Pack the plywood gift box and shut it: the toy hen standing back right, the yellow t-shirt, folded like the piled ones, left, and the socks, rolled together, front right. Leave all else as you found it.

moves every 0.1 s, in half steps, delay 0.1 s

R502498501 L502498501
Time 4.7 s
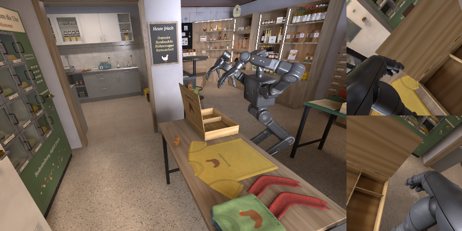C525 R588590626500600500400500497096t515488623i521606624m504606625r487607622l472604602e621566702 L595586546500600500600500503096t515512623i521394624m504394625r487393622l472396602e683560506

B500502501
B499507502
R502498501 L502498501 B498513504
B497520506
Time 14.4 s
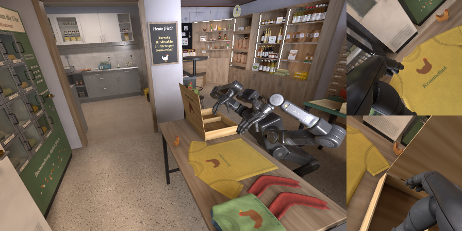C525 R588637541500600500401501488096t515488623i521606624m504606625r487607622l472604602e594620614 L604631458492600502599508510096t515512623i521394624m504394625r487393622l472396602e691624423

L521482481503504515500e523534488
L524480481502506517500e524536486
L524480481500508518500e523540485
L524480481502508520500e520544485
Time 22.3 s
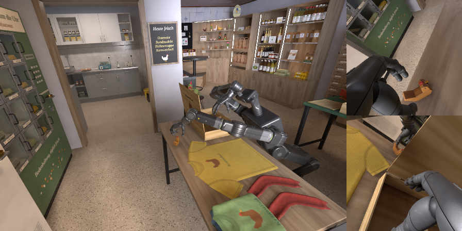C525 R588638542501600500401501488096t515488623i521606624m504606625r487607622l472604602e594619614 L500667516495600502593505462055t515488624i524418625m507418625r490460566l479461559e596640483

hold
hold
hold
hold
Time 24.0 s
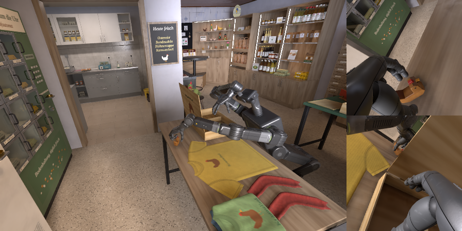C525 R588638542501600500401501488096t515488623i521606624m504606625r487607622l472604602e594620614 L498681517498600501593502463056t515489624i524418625m507418625r490460566l479461559e594646481

L503516500
hold
hold
hold
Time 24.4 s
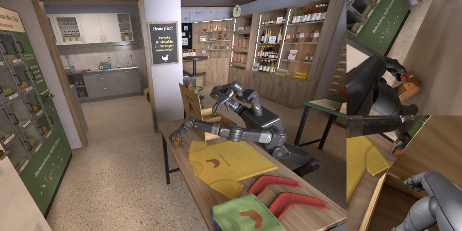C525 R588637542500600500401500488096t515488623i521606624m504606625r487607622l472604602e594619614 L498685517498600500593502463056t515489624i524418625m507418625r490460566l479461559e594647480

Lt500495500i500505500m500505500
hold
Lt500495500i500505500m500505500
Lt500496500i500505500m500505500
Lt500496500i500505500m500505500
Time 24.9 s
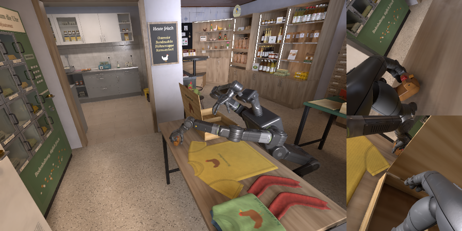C525 R588637542500600500401501488096t515488623i521606624m504606625r487607622l472604602e594619614 L498685517498600500593502463046t515484624i524423625m507423625r490460566l479461559e594647480

Lt500496500i500505500m500505500
Lt500496500i500505500m500505500
Lt500496500i500505500m500505500
Lt500496500i500505500m500505500
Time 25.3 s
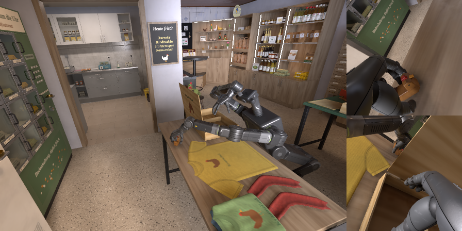C525 R588637542500600500401501488096t515488623i521606624m504606625r487607622l472604602e594619614 L498685517498600500593502463034t515479624i524430625m507429625r490460566l479461559e594647480

Lt500496500i500505500m500505500
Lt500495500i500505500m500505500
Lt500495500i500505500m500505500
Lt499495500i500505500m500505500
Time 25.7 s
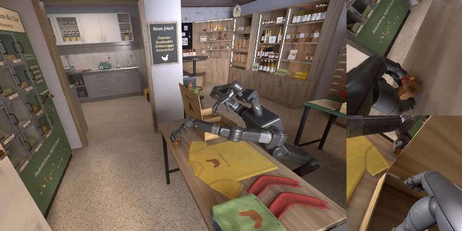C525 R588637542500600500401501488096t515488623i521606624m504606625r487607622l472604602e594619614 L498685517498600500593502463023t516474625i524436625m507435625r490460566l479461559e594647480

Lt499495500i500505500m500505500
Lt500498499i500501499m500501499
Lt501493498i499503499m499503498r500500499l500499499
Lt501487496i499505498m499505497r500500497l500500498
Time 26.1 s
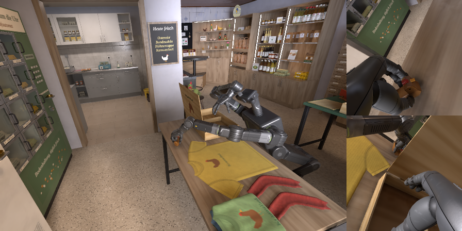C525 R588637542500600500401501488096t515488623i521606624m504606625r487607622l472604602e594620614 L498684517498600500593502463019t515473625i524439625m507438626r490460566l479461559e594647481

Lt502484496i499507498m499507497l501500497
Lt501486496r500500497l501500497
Lt501486496r500500497
Lr500500497l500500497
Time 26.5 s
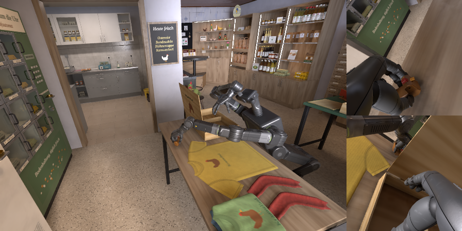C525 R588637542500600500401501488096t515488623i521606624m504606625r487607622l472604602e594619614 L498685517498600500593502463017t515471624i524439625m506438625r490460563l479461556e594647480

Lr500500497
hold
R502498501 L506494499i499508497r500499497l500499498
R501496511 L507472498
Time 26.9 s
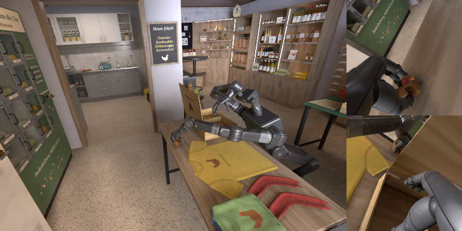C525 R588637542500600500401501488096t515488623i521606624m504606625r487607622l472604602e594619614 L498685517498600500593502463017t515471624i524439625m506438625r490460559l479461554e594647480

R499496523500498500500e508498530 L507444495
R499494536500496500500e516494547 L513422490502502501500i498507498r499499498l500499499
R500494544500496500500e522492558 L521418484
R498494546500496500500e525494560 L531426466500502500500
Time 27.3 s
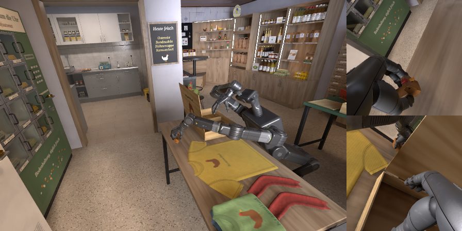C525 R587637547501600500401501487096t515488623i521606624m504606625r487607622l472604602e597618622 L499674516498600501593502462017t515471624i524439625m506438625r490459557l478459552e596642481

R497494544500496500500e528496560 L540442450501504498500r500498499l500499499e521466447
R496494546500496500500e528498557 L552454431501504498500
R497494544500496500500e520506551 L561458421500504500500
R498492546500496500500 L572460417500504500500
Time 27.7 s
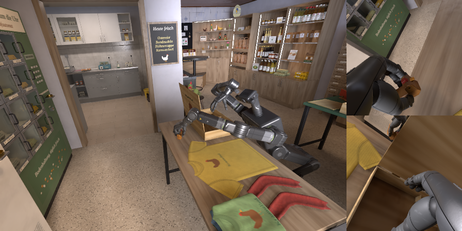C525 R586636556501600500401501484096t515488623i521606624m504606625r487607622l472604602e602617633 L507663505498600501592502460017t515471624i523439625m506438625r490457556l478458551e602634465

R498494546500496500500 L575468419500504500500
R496494546500496500500 L575472429501506498500
R494494547500496500500 L577474439501508498500
R497494547502496501500 L582476451498510499500
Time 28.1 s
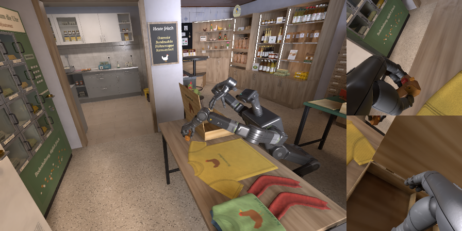C525 R585635565501600500402501481096t515488623i521606624m504606625r487607622l472604602e604621642 L522657490498600501590502457017t515471624i523439625m506438625r490457556l478458551e614633446

R497494547502496501500 L590478458498510499500e562498432
R497494547500496500500 L599480466500512500500e566500433
R497492547500496500500 L604482472501512498500e567504439
R497494547500494500500 L601486488501512498500
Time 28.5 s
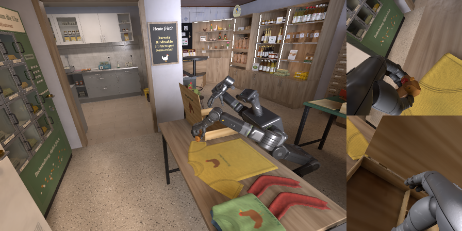C525 R584635574500600500402500478096t515488623i521606624m504606625r487607622l472604602e607625649 L540653482498600501587503451017t515471624i523439625m506438625r490457556l478458551e627633432

R496494546 L597486503500512497500
R496494546500496500500 L593486520498514499500
R497494547499496502500 L591486529498514499500e538502477
R497494547499496502500 L589490538501514498500e534500481
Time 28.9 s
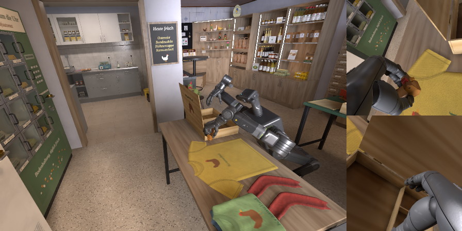C525 R583634583500600500403500475096t515488623i521606624m504606625r487607622l472604602e610630655 L559651483498600501582502443017t515471624i523439625m506438625r490457556l478458551e637635425

R497494547500496500500 L588490545501514498500e523506485
R497494547501496498500 L585490551501514498500e511510491
R496494546500496500500 L583492556498514499500
R496496539 L569494555500512500500
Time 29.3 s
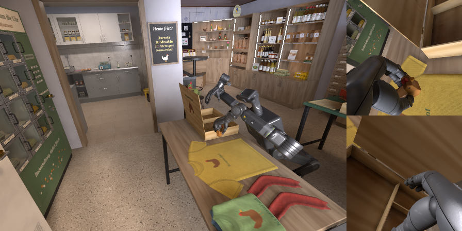C525 R582633593501600500404501472096t515488623i521606624m504606625r487607622l472604602e613634661 L576649492498600501577502436017t515471624i523439625m506438625r490457556l478458551e641635422

R500496528500498500500e514510517 L551494545500508500500
R501496514500498500500 L528496526501504498500e492500504
R502496504
hold
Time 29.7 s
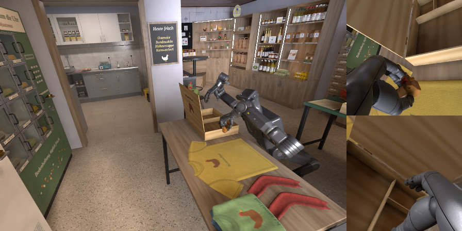C525 R581633598500600500404500471096t515488623i521606624m504606625r487607622l472604602e615636663 L585649500498600501573502432017t515471624i523439625m506438625r490457556l478458551e641635423

hold
hold
hold
hold
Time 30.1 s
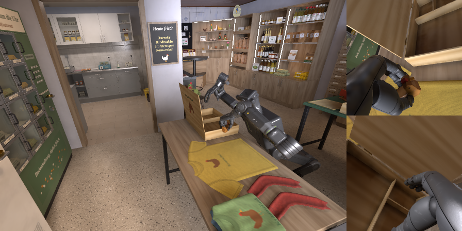C525 R581633598500600500404500471096t515488623i521606624m504606625r487607622l472604602e615636663 L585649500499600501573502432017t515471624i523439625m506438625r490457556l478458551e641635423

R503496500 L500498500
hold
hold
L502498501
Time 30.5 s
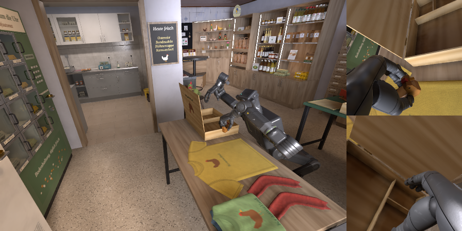C525 R581632598500600500404500471096t515488623i521606624m504606625r487607622l472604602e615635663 L585649500499600501573502432017t515471624i523439625m506438625r490457556l478458551e640635423

R503498500
hold
B501497499
R503498500 B502487495
B504472489
B505458483
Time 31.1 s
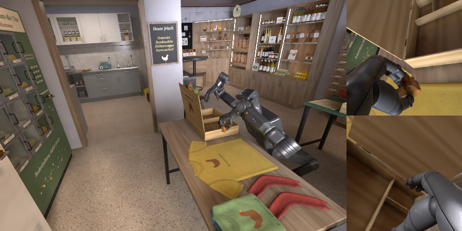C525 R581632603500600500404500472096t515488623i521606624m504606625r487607622l472604602e615636669 L583649505499600502572502431017t515471624i523439625m506438625r490457556l478458551e637635429

B507447479
B508440477
Lt500486496i499508497 B508438477
B507440477
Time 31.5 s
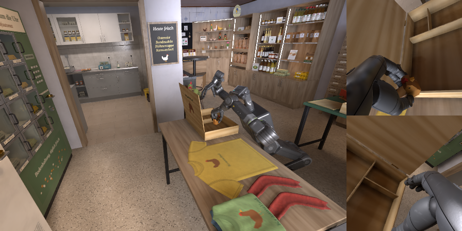C525 R579632636500600499402500478096t515488623i521606624m504606625r487607622l472604602e618636698 L574649538499600501568502426017t515471624i523439625m506438625r490457556l478458551e624635457

B507447479
B506457483
B504470488
B502484494
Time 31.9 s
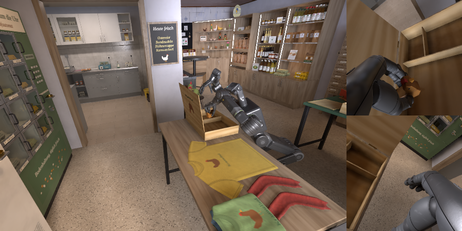C525 R579633661500600499401500483096t515488623i521606624m504606625r487607622l472604602e621635720 L569649564499600501564501423017t514471624i523439625m506438625r490457556l478458551e615635479

hold
hold
hold
hold
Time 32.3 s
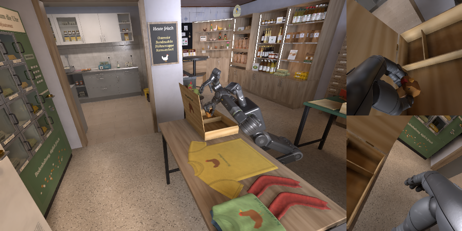C525 R579632660500600500401500483096t515488623i521606624m504606625r487607622l472604602e621635721 L569649563499600502564502423017t514471624i523439625m506438625r490457556l478458551e614635480

hold
hold
hold
L502498501
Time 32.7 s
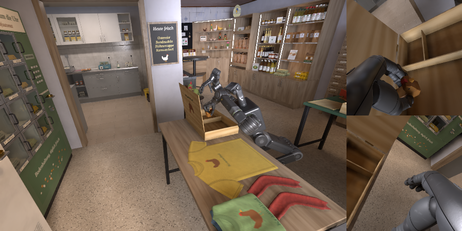C525 R579632661500600500401500484096t515488623i521606624m504606625r487607622l472604602e621635722 L569649564499600501564502423017t514471624i523439625m506438625r490457556l478458551e614635480

L492498519500502500500
L484500541500506500500
L473502563500508500500
L467504577500510500500
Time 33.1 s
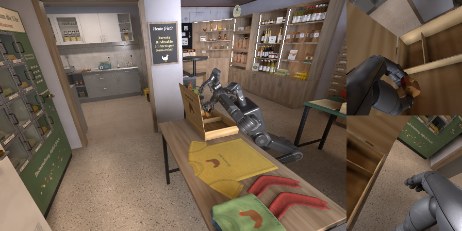C525 R579632661500600500401500484096t515488623i521606624m504606625r487607622l472604602e621635722 L566649571499600502561502421017t514471624i523439625m506438625r490457556l478458551e609633485

L463508581500510500500e449480561
L462510580500510503500
L464512577500510503500
L464514577502510501500
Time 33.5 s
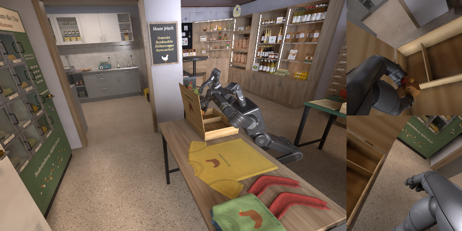C525 R579632661500600500401500484096t515488623i521606624m504606625r487607622l472604602e621636722 L558651587499600501555501417017t514471624i523439625m506438625r490457556l478458551e599630498

L463518576502512501500
L461522574502512501500e456504568
L461528574502514501500e459508568
L464532571500514500500t502486496i499508498m500507498e462512567
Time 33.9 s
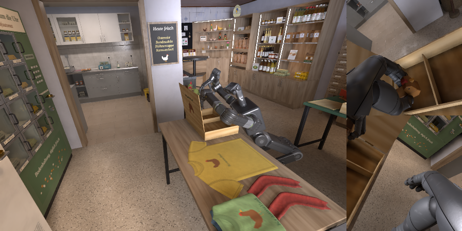C525 R579632661500600500401500484096t515488623i521606624m504606625r487607622l472604602e621635721 L550656603499600501548502412017t514471624i523439625m506438625r490457556l478458551e590630511

L471528557500510500500
L479522540502508501500
L489510519
hold
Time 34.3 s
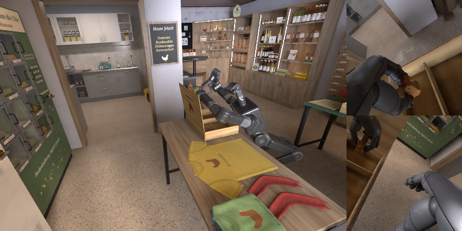C525 R579632661500600499401500484096t515488623i521606624m504606625r487607622l472604602e621635722 L544661612500600502542502409017t515471624i524439625m506438626r490457556l478458551e585633520

L501498498
hold
hold
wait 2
L502496494
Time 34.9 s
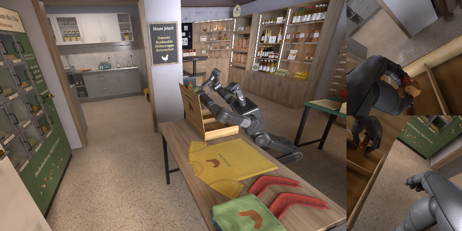C525 R579632661500600499401500484096t515488623i521606624m504606625r487607622l472604602e621635722 L544661612499600502542502409017t515471624i524439625m506438626r490457556l478458551e585633520

hold
hold
hold
L503520500
L503540500500502500500
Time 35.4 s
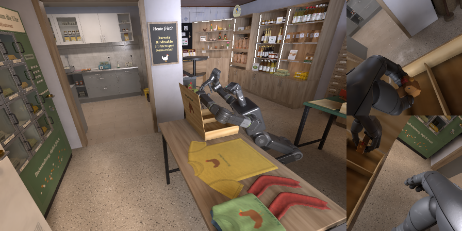C525 R579632661500600499401500484096t515488623i521606624m504606625r487607622l472604602e621635722 L544661612499600502542502409017t515471624i524439625m506438626r490457556l478458551e585633519

L501554498500504500500
L501552498500504500500
L503552500499504502500e494520495
L503546500
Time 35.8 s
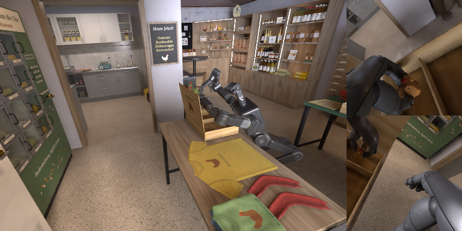C525 R579632661500600499401500484096t515488623i521606624m504606625r487607622l472604602e621635722 L544672612499600502540502409017t515471624i524439625m506438626r490457556l478458551e583639517

L501530498500502500500
hold
L501500498
hold
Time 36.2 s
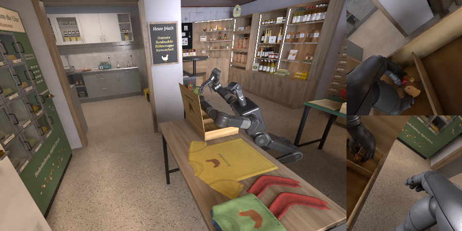C525 R579632661500600499401500484096t515488623i521606624m504606625r487607622l472604602e621635722 L544678612499600501539501408017t515471624i524439625m506438626r490457556l478458551e583640517

hold
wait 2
L501500498
L501502498
L501504498
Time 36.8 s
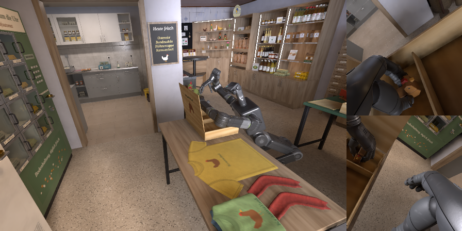C525 R579632661500600499401500484096t515488623i521606624m504606625r487607622l472604602e621635722 L544678612499600501539501408017t515471624i524439625m506438626r490457556l478458551e583641517

L501506498
L503506497
L503504497
L501504498t503486496m500507497
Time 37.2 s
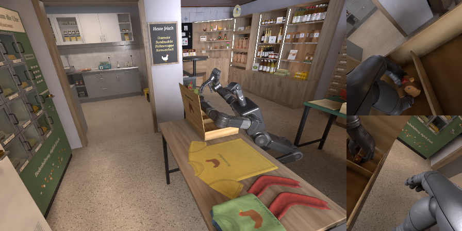C525 R579632661500600499401500484096t515488623i521606624m504606625r487607622l472604602e621635722 L544680612499600501539502408017t515471624i524439625m506438626r490457556l478458551e582641517

L501504498
L503506500
L503504497
L503504497
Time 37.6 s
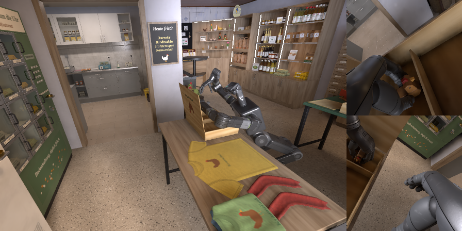C525 R579632661500600499401500484096t515488623i521606624m504606625r487607622l472604602e621635722 L544681612499600501539501408017t516471624i524439625m507439625r490457556l478458551e582642517

L503504497
L503506500
L503506500
L501504498
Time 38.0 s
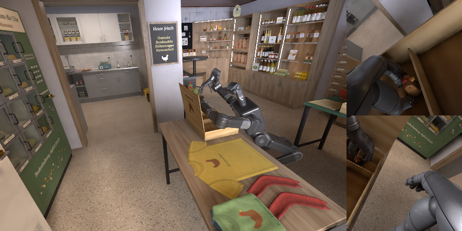C525 R579632661500600499401500484096t515488623i521606624m504606625r487607622l472604602e621635722 L544683612499600501539501408017t516471624i524439625m507439625r490457556l478458551e582643516

L501504498t501486496
L501504498
L503506497
L501498498
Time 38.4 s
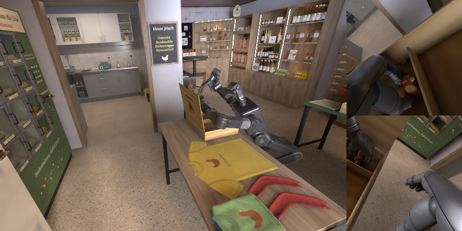C525 R579632661500600499401500484096t515488623i521606624m504606625r487607622l472604602e621635722 L544683612499600502539502408017t516471624i524439625m507439625r490457556l478458551e582643516

L501496498
hold
hold
hold
hold
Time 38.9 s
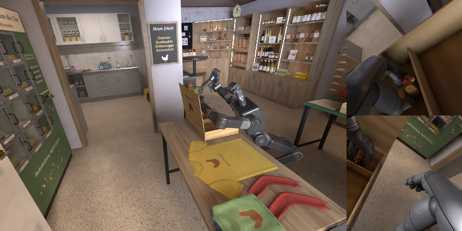C525 R579632661500600499401500484096t515488623i521606624m504606625r487607622l472604602e621635722 L544683612499600501539501408017t516471624i524439625m507439625r490457556l478458551e582643516

Lt500492499i499505499m500503499
Lt500499500i500501500m500501500
Lt500501500i500499500m500499500
Lt500501500i500498500m500498500
Lt500502500i500498500m500498500
Li500497500m500497500
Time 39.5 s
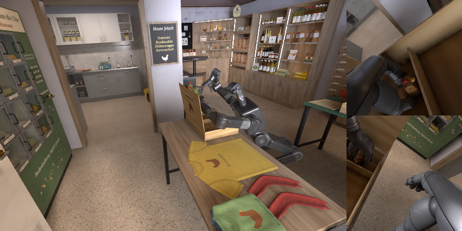C525 R579632661500600499401500484096t515488623i521606624m504606625r487607622l472604602e621635722 L544683612499600501539501408021t516473625i524437626m507437625r490457556l478458551e582643516

Lt500507500i500491500m500491500r500501502l500501501
Lt500510500i500487500m500488500r500502506l501502505
Lt500507500r500501504l500501504
Lr500503504l500501503
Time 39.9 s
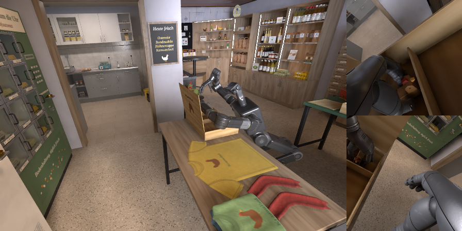C525 R579632661500600499401500484096t515488623i521606624m504606625r487607622l472604602e621635722 L544683612499600501539501408039t516481625i524427626m507427625r490459559l478460554e582643516

Lr500502504l501502503
Ll501502503
hold
Lr500500502l500500502
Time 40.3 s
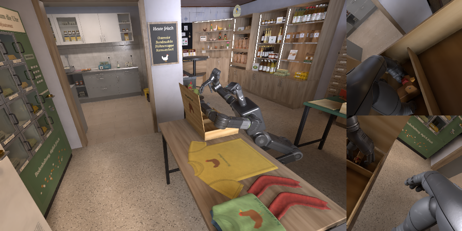C525 R579632661500600499401500484096t515488623i521606624m504606625r487607622l472604602e621635722 L544683612499600501539501408044t515483625i524423626m507424626r490461564l479462558e582643516

hold
Lr500499501
Lr500499501l500499501
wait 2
L503476497
L504450498
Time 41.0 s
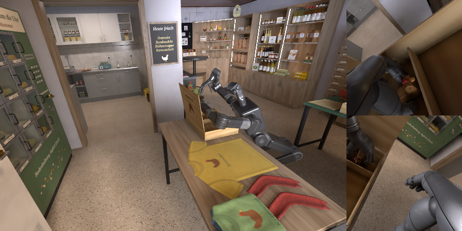C525 R579632661500600499401500484096t515488623i521606624m504606625r487607622l472604602e621635722 L544682612500600501539501408044t515483625i524423626m507424626r490460566l478461560e582643516

L504422498
L507408498502496501500e511458512
L511406493502488501500e516452508
L515410489500480500500e524446502
